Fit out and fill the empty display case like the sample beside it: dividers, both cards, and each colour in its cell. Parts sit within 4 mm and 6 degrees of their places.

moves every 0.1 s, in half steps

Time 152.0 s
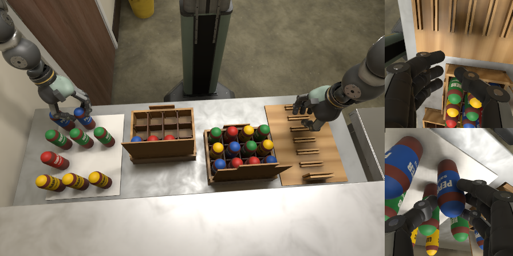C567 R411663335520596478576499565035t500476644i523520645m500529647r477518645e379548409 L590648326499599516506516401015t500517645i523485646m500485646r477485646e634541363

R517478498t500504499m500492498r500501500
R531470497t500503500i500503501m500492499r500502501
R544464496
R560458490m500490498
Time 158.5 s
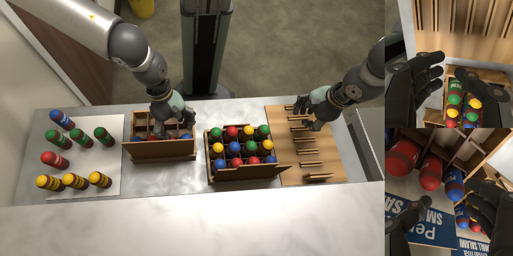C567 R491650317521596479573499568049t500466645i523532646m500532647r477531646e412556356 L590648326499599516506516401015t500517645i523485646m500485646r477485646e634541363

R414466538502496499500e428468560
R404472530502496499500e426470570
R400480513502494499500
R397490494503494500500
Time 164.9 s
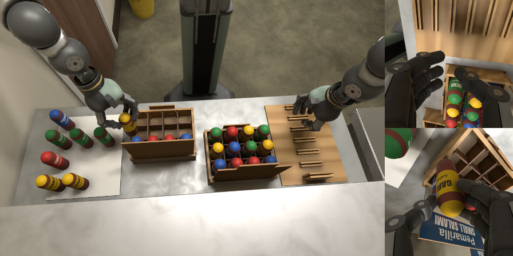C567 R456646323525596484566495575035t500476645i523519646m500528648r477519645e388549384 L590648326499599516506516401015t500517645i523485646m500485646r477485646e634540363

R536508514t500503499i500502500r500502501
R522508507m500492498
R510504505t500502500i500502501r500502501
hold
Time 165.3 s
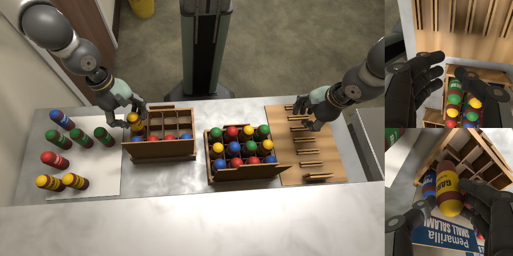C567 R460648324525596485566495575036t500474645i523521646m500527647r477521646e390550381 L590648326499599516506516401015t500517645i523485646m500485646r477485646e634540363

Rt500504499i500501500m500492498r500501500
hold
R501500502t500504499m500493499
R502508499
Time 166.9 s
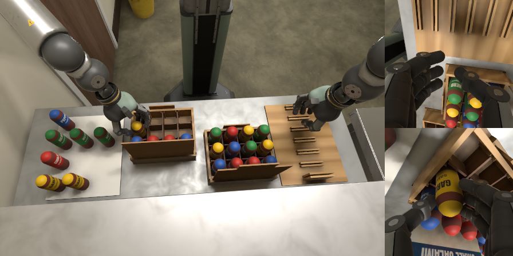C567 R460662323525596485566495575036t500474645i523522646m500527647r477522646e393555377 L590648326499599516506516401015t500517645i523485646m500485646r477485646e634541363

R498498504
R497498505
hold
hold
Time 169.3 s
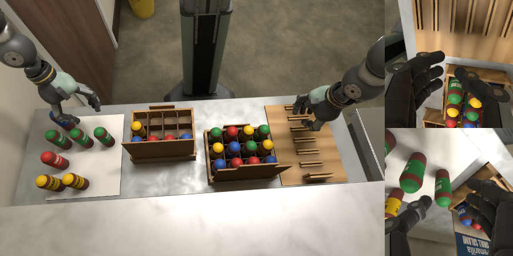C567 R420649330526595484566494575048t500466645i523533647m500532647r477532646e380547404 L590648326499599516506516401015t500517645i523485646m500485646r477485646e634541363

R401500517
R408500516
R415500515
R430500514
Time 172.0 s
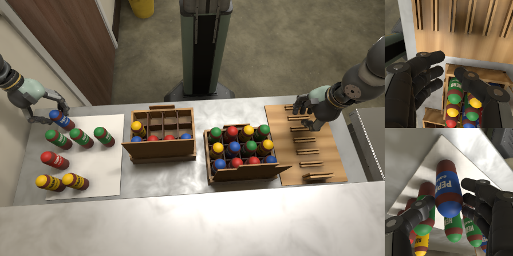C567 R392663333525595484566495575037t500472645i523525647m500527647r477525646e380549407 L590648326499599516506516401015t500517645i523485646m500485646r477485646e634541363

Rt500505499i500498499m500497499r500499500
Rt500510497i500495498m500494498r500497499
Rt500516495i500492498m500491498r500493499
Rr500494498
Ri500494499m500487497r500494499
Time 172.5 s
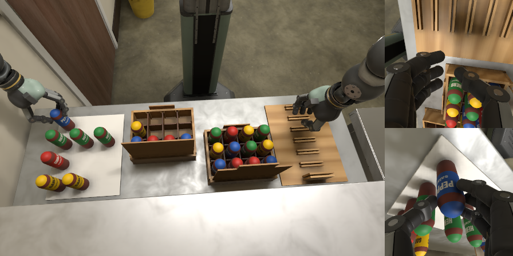C567 R392663333525595484566495575034t500477644i523519645m500529647r477520645e380549407 L590648326499599516506516401015t500517645i523485646m500485646r477485646e634541363

R503494503t500511497r500496499
R507480502t500508498i500498500m500488498r500498500
R511462501t500507499i500499500m500489498
R527448500t500505499i500501500m500490498r500501500
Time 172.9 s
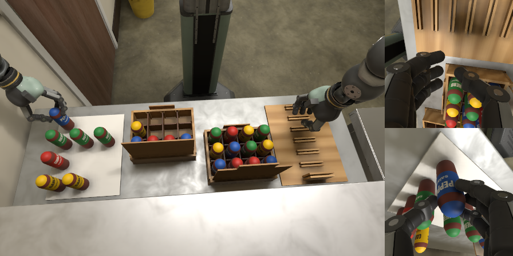C567 R393659333525595484566495575035t500476644i523517645m500529647r477519645e380548409 L590648326499599516506516401015t500517645i523485646m500485646r477485646e634541363

R547442502t500504499m500491498
R568442499t500503499i500502501m500492498r500503501
R582444497t500502499i500502501r500503501
R591446498t500502500i500502501
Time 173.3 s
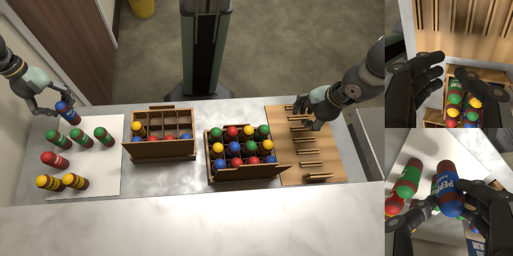C567 R404649333525596484566496575035t500475645i523519646m500529647r477520646e379546412 L590648326499599516506516401015t500517645i523485646m500485646r477485646e634541363

R597450498m500492498
R599454498502500499500t500504499m500491498
R599456498r500499500
R599458498
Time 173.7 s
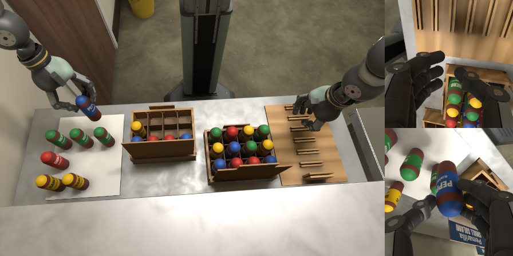C567 R427637333525596484566495575035t500474645i523520646m500527647r477522646e379546408 L590648326499599516506516401015t500517645i523485646m500485646r477485646e634541363

R604460497
R604464494
R604470492m500493499e521500426
R601482489e528498417
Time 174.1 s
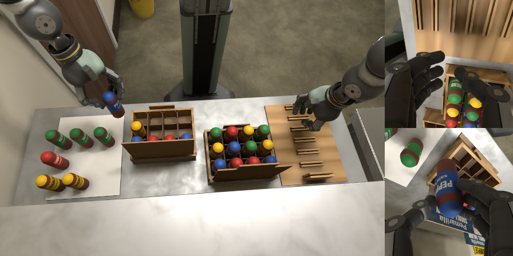C567 R449630331525596484566495575035t500474645i523520646m500527647r477521646e383546396 L590648326499599516506516401015t500517645i523485646m500485646r477485646e634540363

R595494484
R583508483t500504499r500501500
R571518481m500493499
R551532482
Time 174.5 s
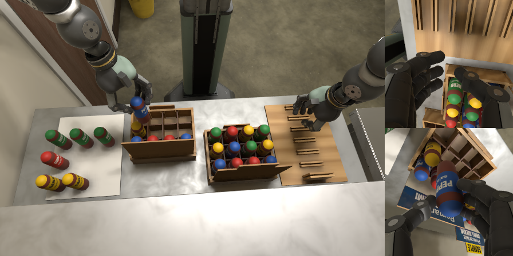C567 R467632327525596485566495575036t500474645i523520646m500527647r477521646e390548380 L590648326499599516506516401015t500517645i523485646m500485646r477485646e634541363

R534546487t500503499
R519554494m500494498
R509554498
R503544500t500504499m500493498
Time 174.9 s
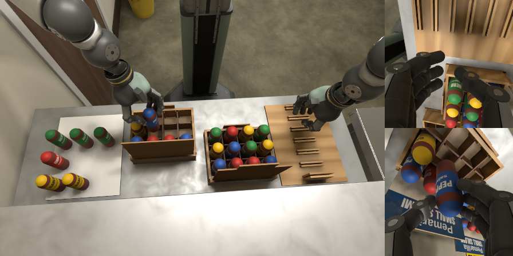C567 R473643324525596485566495575036t500474645i523520646m500527647r477522646e395553374 L590648326499599516506516401015t500517645i523485646m500485646r477485646e634540363

R500532503t500505499m500492498r500499500
R500516503t500506499i500499500
hold
hold
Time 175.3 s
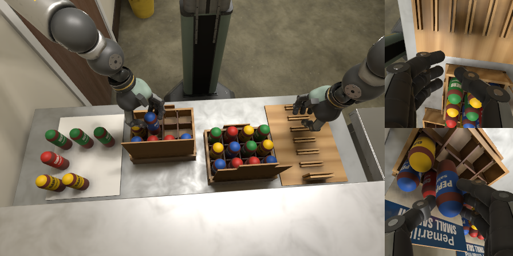C567 R472648324525596485566495575035t500474645i523519646m500527647r477521646e395555374 L590648326499599516506516401015t500517645i523485646m500485646r477485646e634540363

Rm500493499
R500498503t500504499i500501500m500494499r500501500
R500506503t500503499
R500518503t500502499i500502500
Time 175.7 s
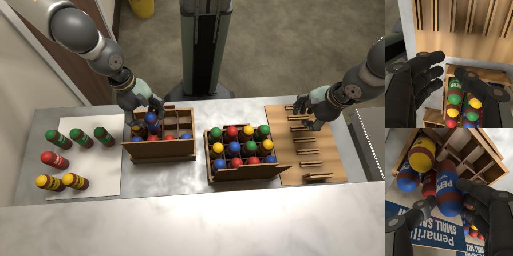C567 R472649324525596485566495575036t500474645i523520646m500527647r477521646e395556374 L590648326499599516506516401015t500517645i523485646m500485646r477485646e634541363

R500530503m500494498r500501500
R500536503m500493498
R500540503t500506499i500499500m500493498r500499500
R500538503t500509498i500498499m500492498r500498499
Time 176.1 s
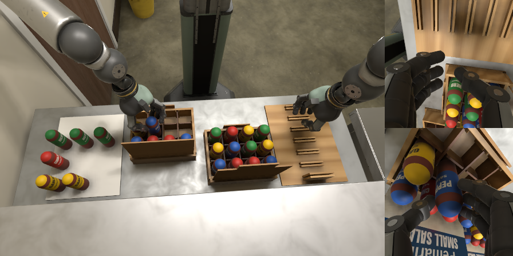C567 R472656324525596485566495575036t500473645i523521646m500526647r477522646e396559373 L590648326499599516506516401015t500517645i523485646m500485646r477485646e634541363

R500530503t500510497i500497499r500497499e511512491
R501522502t500508498r500498500e508504491
R501510502t500507498i500499500m500492498
R500504503t500505498r500501500
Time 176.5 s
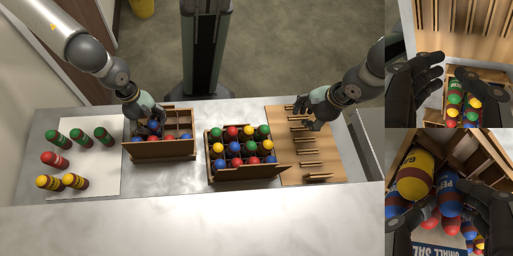C567 R472662324525596485566495575035t500475645i523518645m500527647r477520646e397561372 L590648326499599516506516401015t500517645i523485646m500485646r477485646e634540363

Rt500505499i500501500m500492498r500501500
Rt500504499m500493498
Rm500492498
Rt500505499
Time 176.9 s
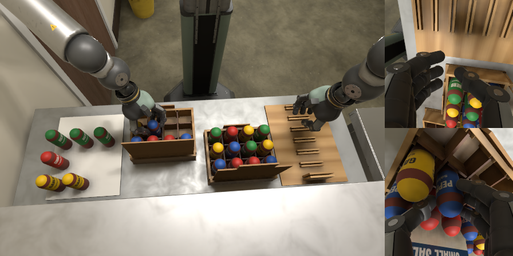C567 R472662324525596485566495575035t500474645i523519645m500527647r477520646e397561373 L590648326499599516506516401015t500517645i523485646m500485646r477485646e634540363

R501498502t500504499m500494499
Rt500501500m500498500
R501500502t500499500m500501500
Ri500501500r500501500
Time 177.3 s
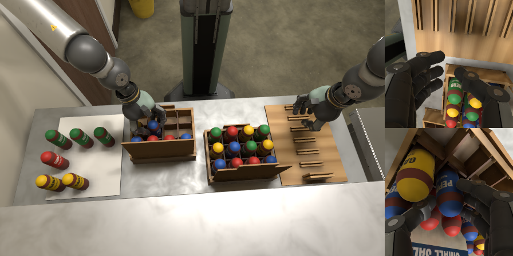C567 R472663324525596485566495575037t500473645i523519645m500528647r477520646e397561372 L590648326499599516506516401015t500517645i523485646m500485646r477485646e634541363

Rt500499500m500501500r500502500
Rt500499500i500502500m500501500r500502500
R500496503t500497500i500504500m500503500r500504500
R500482503t500493500i500510501m500506500r500509501
R500468503t500494500i500510501m500505500
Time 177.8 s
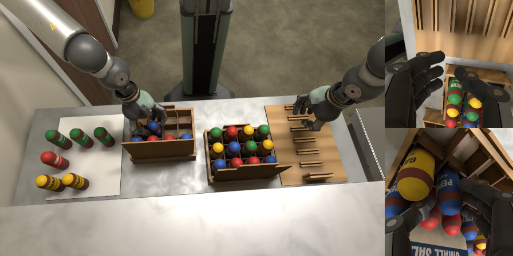C567 R472661324525596485566495575043t500470645i523524646m500532647r477525646e397560373 L590648326499599516506516401015t500517645i523485646m500485646r477485646e634541363

R493462501m500502500r500507501
R484462500i500504500m500499499
R466468498
R448470495
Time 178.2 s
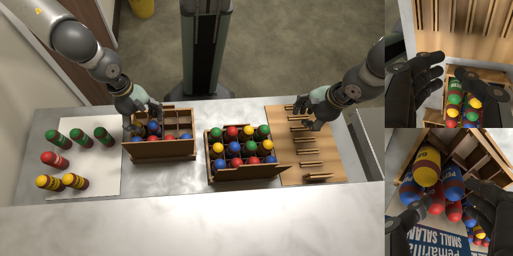C567 R468654324525596484566495575048t500467645i523531646m500533647r477531647e394557376 L590648326499599516506516401015t500517645i523485646m500485646r477485646e634541363

R435476493i500501500
R430484492
R427492492
R430496492
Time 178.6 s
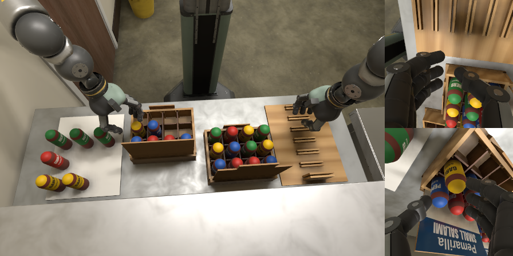C567 R453650322525595485566495575048t500467645i523532646m500532646r477532647e388553384 L590648326499599516506516401015t500517645i523485646m500485646r477485646e634541363

R428496491
R424496489
R431498491
R442498495
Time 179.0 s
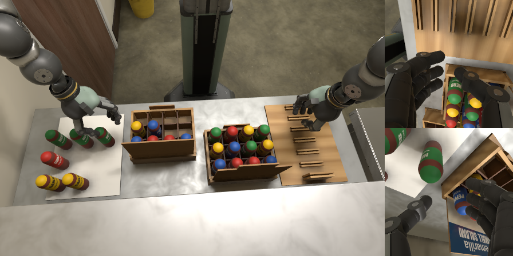C567 R437650319526595485566495575048t500466645i523532646m500532646r477532647e385552390 L590648326499599516506516401015t500517645i523485646m500485646r477485646e634541363

R459500496
R475504498
R490502501
hold
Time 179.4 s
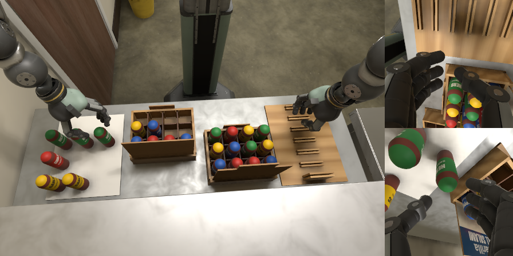C567 R431651318525595485566495575048t500466645i523532646m500532646r477532647e385551392 L590648326499599516506516401015t500517645i523485646m500485646r477485646e634541363

hold
hold
hold
R503516503
R503532503
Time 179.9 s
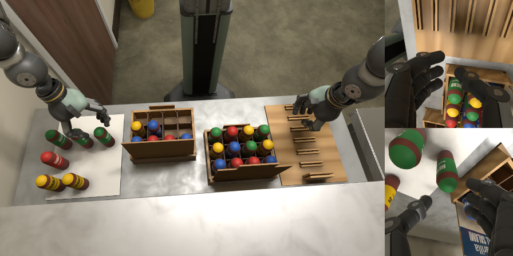C567 R431652318525595484566495575048t500466645i523532646m500532646r477532647e385552392 L590648326499599516506516401015t500517645i523485646m500485646r477485646e634541363

R503540503e508508482
R501538502
R501532502
R501524504
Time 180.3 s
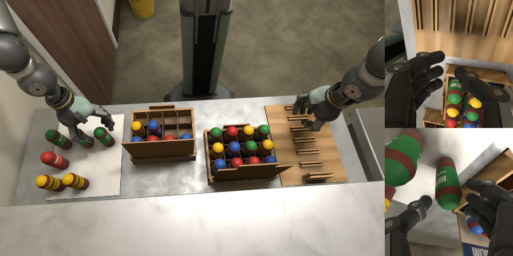C567 R431661318525596485566495575048t500466645i523532646m500532646r477532647e386554389 L590648326499599516506516401015t500517645i523485646m500485646r477485646e634541363

R501512502
hold
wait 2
Rt500504500i500497500m500497500r500496500
R503500503t500505500i500495500m500495500r500495500
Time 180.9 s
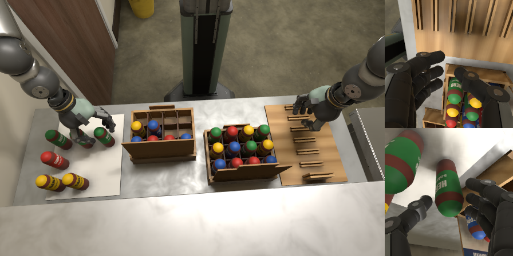C567 R431663318525595485566495575046t500468645i523531646m500531646r477530647e387555388 L590648326499599516506516401015t500517645i523485646m500485646r477485646e634541363

Rt500505500r500495500
Rt500505500i500496500m500495500r500495500
Rt500505500i500496500m500495500r500495500
Ri500496500m500495500
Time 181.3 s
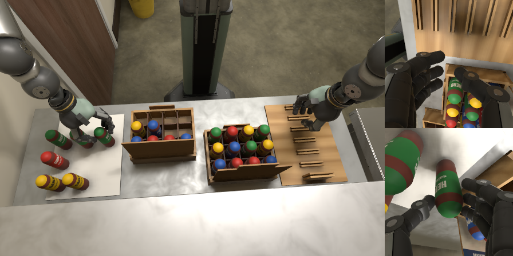C567 R431663318525595485566495575037t500472645i523526646m500527647r477525647e387555388 L590648326499599516506516401015t500517645i523485646m500485646r477485646e634541363

Rt500506498i500499499m500498499r500498499
Rt500511496i500497499m500495498r500496498
Rt500515495i500496499m500493498r500495498
Rt500512496i500496499m500491498
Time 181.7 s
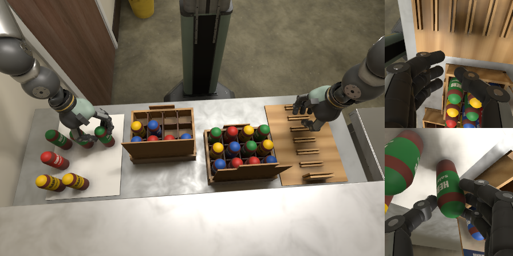C567 R431663318525595485566495575035t500477644i523522645m500529647r477520645e387555388 L590648326499599516506516401015t500517645i523485646m500485646r477485646e634541363

Rm500488498
R501494502t500510497i500496499m500484496r500496499
R503478503i500497500
R505458503t500509498i500498500m500485497r500497500
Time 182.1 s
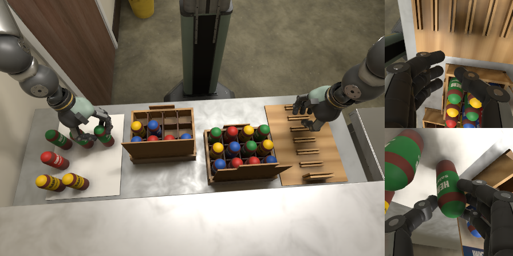C567 R431660318525595485566495575034t500477644i523520645m500529647r477518645e386554389 L590648326499599516506516401015t500517645i523485646m500485646r477485646e634541363

R515440502t500508498m500487497r500499500
R527428503t500508498i500501500m500490498
R545420503t500507498m500491498r500501500
R561418503t500506499i500502501m500492499
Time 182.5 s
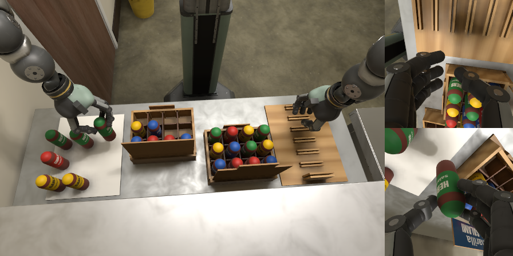C567 R438645318525595484566495575035t500476644i523520645m500529647r477518645e385550391 L590648326499599516506516401015t500517645i523485646m500485646r477485646e634541363

R573422505t500505499r500502501
R583428507t500504499m500490498
R592440508t500503499m500492498e522486452
R599450510t500502499i500501500m500493498r500501500
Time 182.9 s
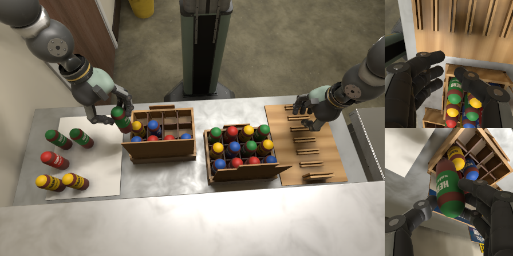C567 R456631320525596484566495575035t500476645i523522646m500529647r477520646e387548385 L590648326499599516506516401015t500517645i523485646m500485646r477485646e634541363

R601470513r500501500
R602488514m500492498
R595506518t500505499m500492498
R580522518t500507499i500499500m500491498r500499500
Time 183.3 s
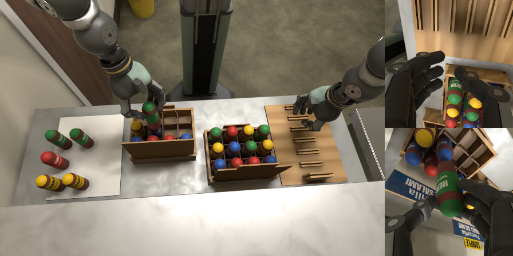C567 R477630323525596485566495575036t500475645i523522646m500528647r477520646e396548372 L590648326499599516506516401015t500517645i523485646m500485646r477485646e634541363

R563538517t500508498
R546550516i500498499m500490498r500498499e532522467
R526558512m500492499
R512558508t500505499i500499500r500499500
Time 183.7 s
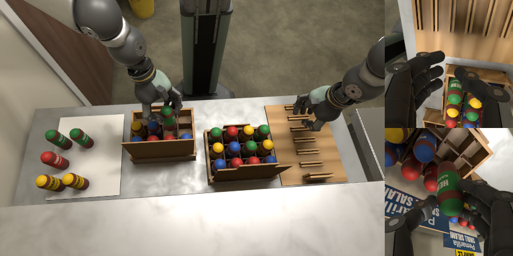C567 R486642325525596485566495575035t500476645i523520645m500529647r477519645e402553365 L590648326499599516506516401015t500517645i523485646m500485646r477485646e634540363

R504546505
R500532503t500504499i500501501r500501501
R498516501t500503499m500493498
Ri500501500r500501500
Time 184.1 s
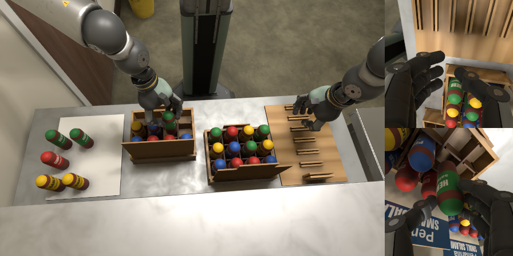C567 R486648325525596485566495575036t500475645i523521646m500528647r477519646e403558365 L590648326499599516506516401015t500517645i523485646m500485646r477485646e634540363

Rt500502499i500501500m500494498r500502500
Ri500502500
R500498503t500504499i500501500m500493498r500501500
R498506501t500507499i500499500m500492499r500499500
